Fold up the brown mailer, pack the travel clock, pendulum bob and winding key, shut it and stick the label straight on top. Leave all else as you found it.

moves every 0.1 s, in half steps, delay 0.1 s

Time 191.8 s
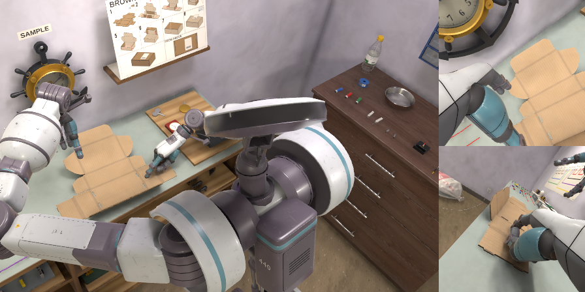C548 R480845524478596483421472446000t545595617i540637649m507550580e616773527 L405792495528588463552453428119t521514652i530370654m506370655e393739382

Ri498473507 L498504504
L498504504
hold
L498504504
hold
Ri498472507
L491514511
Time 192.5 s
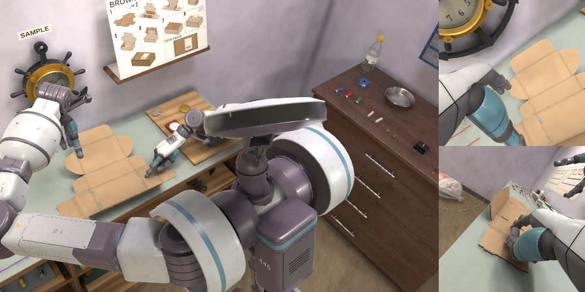C548 R480845524478596483421472446000t545595617i540637649m507550580e616773527 L405792495528589463552454428119t521514652i530370654m506370655e393739383

L480532527
L465556544498504500500
L454574561498506500500e518520555
L456590559e520524555
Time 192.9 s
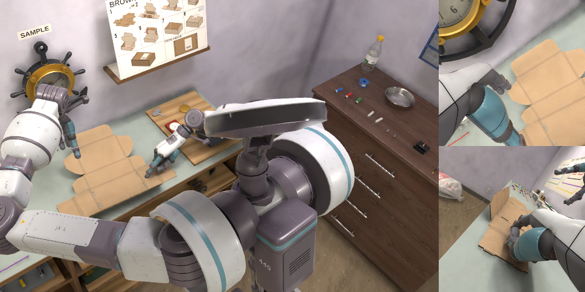C548 R480845524478596483421472446000t545595617i540636650m507550580e616773527 L400799501527588461551453428119t521514652i530370654m506370655e395741387

L469598542498502500500e521532541
Ri497472506 L489596513498502498500e517536519
R506532498 L507584488498502498500
L520552469
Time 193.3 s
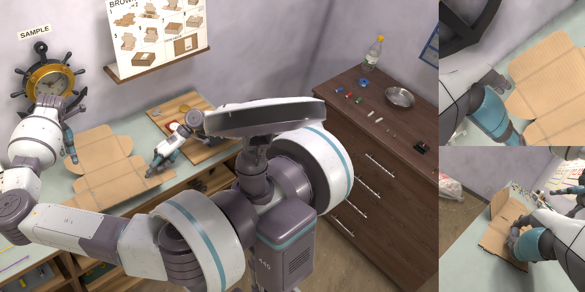C548 R480845524478596482421472446000t545595617i540636650m507550580e616773527 L396819507528587459548450428119t521514652i530370654m506370655e399747397

L529514460500500500500
L529478458498500500500
L529460462496500498500
Ri498474506 L524452468i500502501
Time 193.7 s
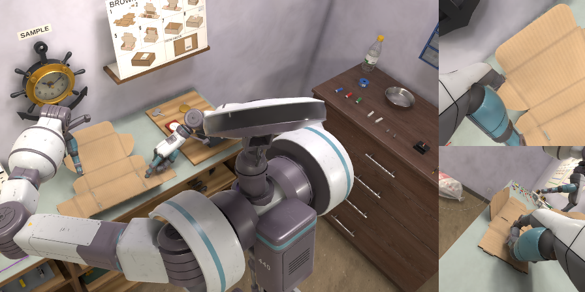C548 R480845524478596483421472445000t545595617i540635650m507550580e616773527 L401819499528587459549450428119t521514652i530369653m506370655e398750389

L522452469496500496500
L524456466e488476471
R508534501 L529464460496500498500e488478465
Ri498474506 L533476454e489488459
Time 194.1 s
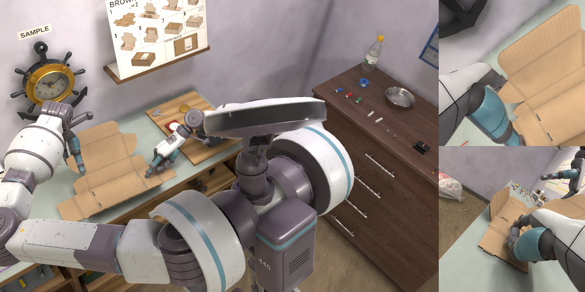C548 R480845524478596483421472445000t545595617i540635650m507550580e616773527 L407809491529586458548449429119t521514652i530372654m506370655e395746382

Ri497475506 L535490448e491496453
L536498446500500500500
L538504446502502502500i501499500
L540516444504502502500i501498500
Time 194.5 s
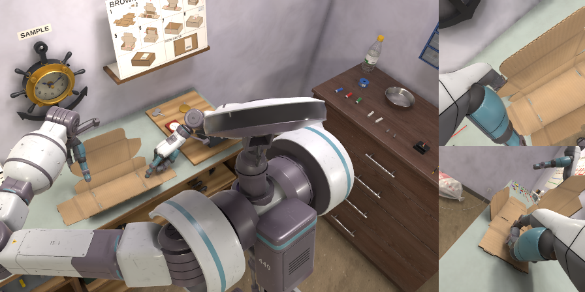C548 R480845524478596483421472445000t545595617i540636650m507550580e616773527 L415806479528586458549449429119t521514652i530371654m506370655e393744372

Ri498475506 L540520442506500502500
L536524446506500504500
L531526454506500502500
L526530464504500502500i500501500e503500458
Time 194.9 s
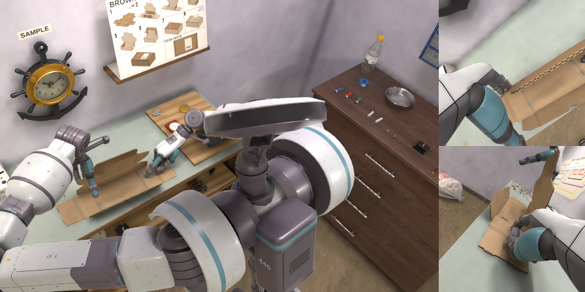C548 R480845524478596483421472445000t545595617i540636650m507550580e616773527 L423809467525589463550455426119t521514652i531370653m506370655e392745358

L524530468502500502500
L511516483502500500500i499500500
Ri499475507 L491496507
L468476530502502500500i499497499
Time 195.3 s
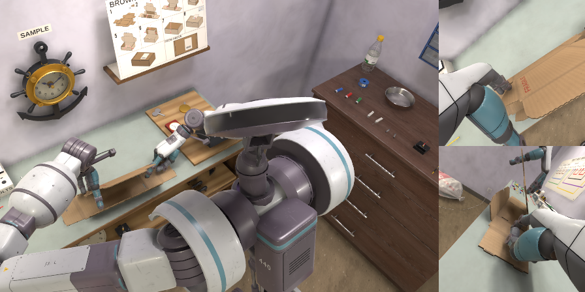C548 R480845524478596483421472445000t545595617i540636650m507550580e616772527 L426813462523591466551458425119t521514652i530372654m506370655e393746351

L447468545504504502500
L423474539512514507500
Ri498476506 L403492520523528512500
Ri498474506 L396510501531536514500
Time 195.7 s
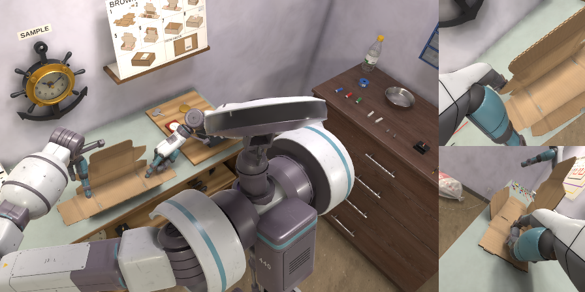C548 R480845524478596483421472445000t545595617i541637650m507550580e616772527 L414807470518594470546465418119t521514652i530369653m506370655e392744353

L406520492535540512500i500501500e507484416
Ri498475506 L424526491538542508500e509486420
L438530494536544504500
L450532495534544502500
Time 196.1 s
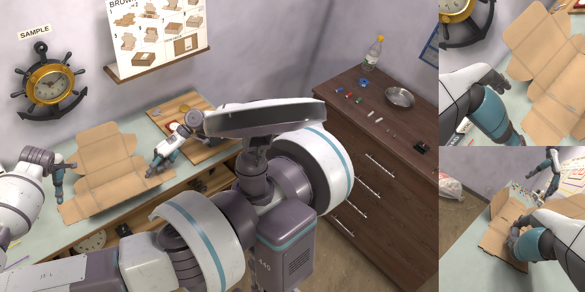C548 R480845524478596483421472446000t545595617i540636650m507550580e616773527 L396811469505599491520490403119t521514652i529371653m506370655e393741338

L458528499532540500500
Ri498475506 L464530500530538498500
L466530504528536498500
L466528506528536500500e514546497
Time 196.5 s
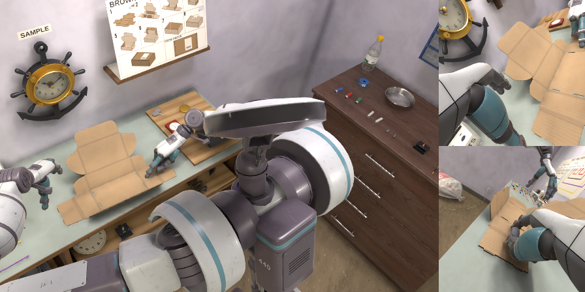C548 R480845524478596483421472446000t545595617i540636650m507550580e616773527 L387817469505599512491512401119t521514652i529370653m506370655e395742330

L467528508526534500500e518560507
L471526508524532500500
L479518509518522499500
L492512505508510501500
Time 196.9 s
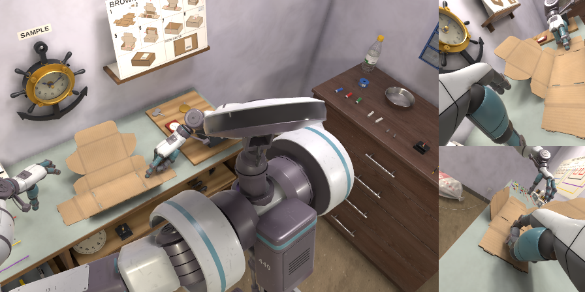C548 R480845524478596483421472445000t545595617i540636650m507550580e616773527 L381821471511595528468530410119t521514652i529370653m506370655e399752331

L498504504
hold
hold
hold
hold
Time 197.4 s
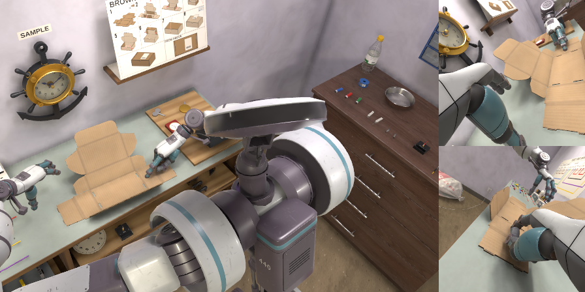C548 R480845524478596483421472445000t545595617i540636650m507550580e616773527 L381822472511595529466531411119t521514652i529370653m506370655e399755332

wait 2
Lt501499500i501499500
L498504502t525486503i502491497m500495499
Lt561450495i504474486m500483496
Lt573414473i505464477m500464490
Lt543392449i506467475m501455480
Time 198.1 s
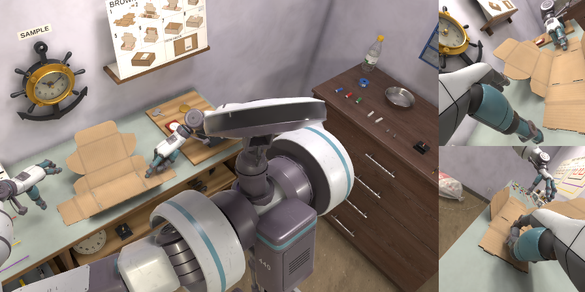C548 R480845524478596483421472445000t545595617i540636650m507550580e616773527 L381822472511595529466531411109t566486653i532354646m506358653e399755331

Lt491403444i504478480m501466482
Lm501482486
Lt478475485m500493493
Lt491496500i502500500m500511508
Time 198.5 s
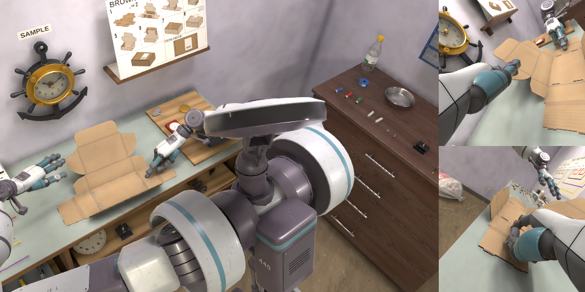C548 R480845524478596483421472445000t545595617i540636650m507550580e616773527 L381822471511595529466531411032t578376594i537330628m507317632e399755331

Lt495509512i503512510m500571524
Lt488519519i503525518m501623492
Lt477525519i503523515m501613440
Lt477520512i502515508m506561432
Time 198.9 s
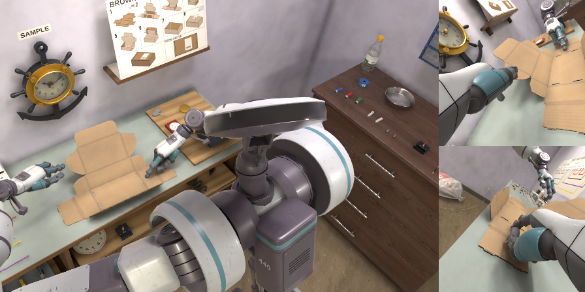C548 R480845524478596483421472445000t545595617i540636650m507550580e616773527 L381822472511595529466531411000t566387609i539351644m502419644e399755331

Lt482508504m503513457
Lt492504500i500501500m499501490
Lt498502500i500500499m499499493
L500508504498500500500
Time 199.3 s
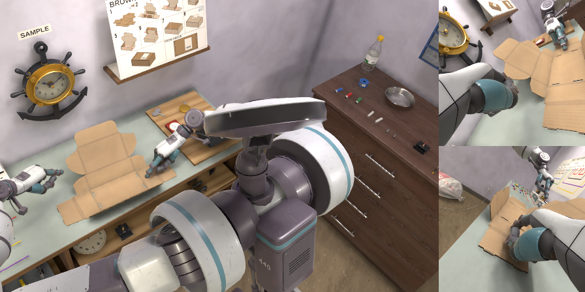C548 R480845524478596483421472445000t545595617i540636650m507550580e616773527 L381822472511595529466531411000t545401617i540365652m508451585e399755331

L498528506490500503500t500502501i500498498
Ri498475505 L497550510484500505500t500501500
L507570520480500507500
L520580525480498507500i501496498
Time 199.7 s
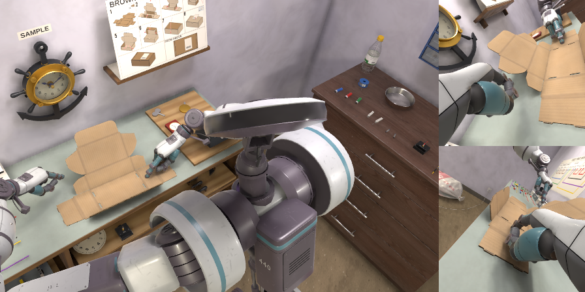C548 R480845524478596483421472445000t545595617i540636649m507550580e616773527 L381829472509597522465524409000t545404618i539368653m508450580e399755335

Ri498474506 L538566525488498505500e498512532
L547544515498500502500
L545514493506500498500
Ri498472507 L536496472510500497500
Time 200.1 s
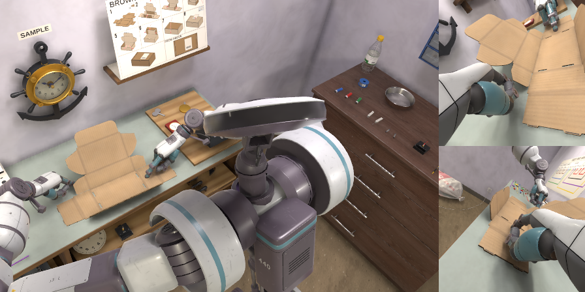C548 R480845524478596483421472445000t545595617i540636649m507550580e616773527 L389841476506599516465517408000t545404618i540369653m508450580e399759341

L534488468516500495500i501495497
Ri498472507 L544492475518500493500i501495497
L553494485516500493500i501494496
Ri498473507 L558498498514502493500i501494495
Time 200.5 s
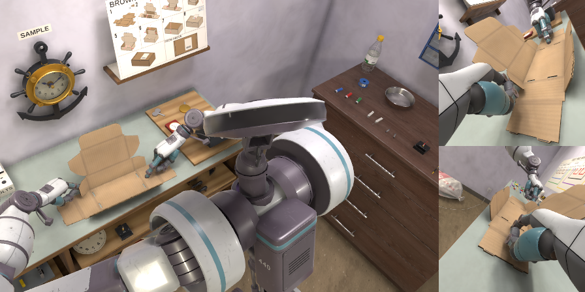C548 R480845524478596483421472445000t545595617i540636649m507550580e616773527 L398838470509596527467528410000t545404618i539369653m508450580e401759330

L557508516510502495500i501493495e506512494
L552516531i503494494e501514518
L535520544i503493494
Ri498473506 L517518543i502497496
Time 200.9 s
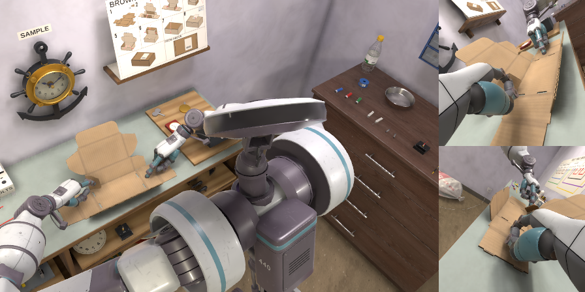C548 R480845524478596483421472446000t545595617i540636650m507550580e616773527 L410839473512594532467535412000t545404617i540364648m508450580e403761328

L507502520i501498497
Ri498473506 L506474496i500499499
L512448475
L511436459i500499501
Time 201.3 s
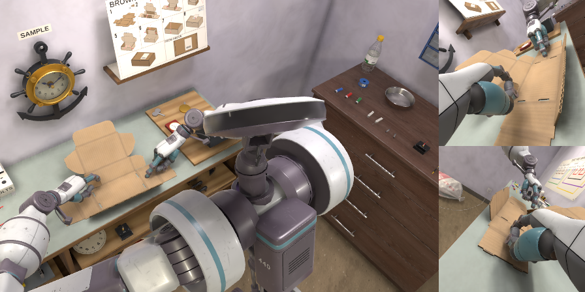C548 R480845524478596483421472445000t545595617i540636650m507550580e616773527 L412836476512594532467535412000t545404617i541361645m508450580e403762331

Ri498474506 L482442441500506500500i499502503e498448444
L454458433500512500500i499504504e501458448
L444476442500514498500
Ri498475506 L455492459498510498500i499503503
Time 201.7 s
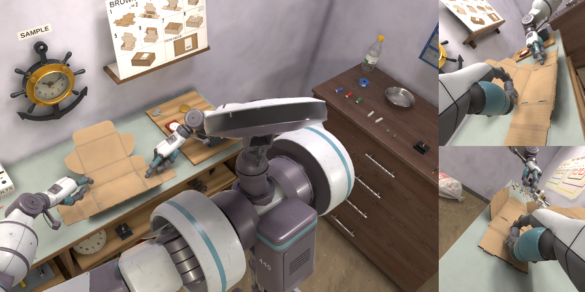C548 R480845524478596483421472446000t545595617i540636650m507550580e616773527 L407825463513594532462535414000t545404617i540363648m508450580e402751320

L471498480498506498500i500500501
hold
hold
L500504504
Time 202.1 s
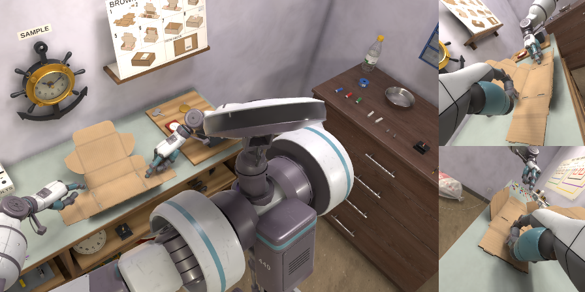C548 R480845524478596483421472446000t545595617i540636650m507550580e616773527 L403824459515594531459535416000t545404617i540364649m508450580e402750317

L498504500500502500500
L491506483496516502500
L482508467494532506500
L479508455491544507500
